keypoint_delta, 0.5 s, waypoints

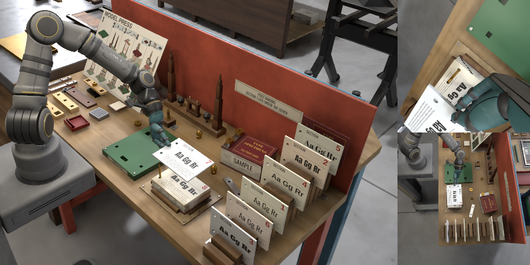R -72 746 926, 56 8 -83, -7 100 5, 0, tips 13 33 104, 17 44 105, 1 44 104. Base. Camera 1765, 2 60 80, 100 -3 0

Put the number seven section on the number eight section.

R497529500498501500498501499t504533481i498476487m503491495 B500500500
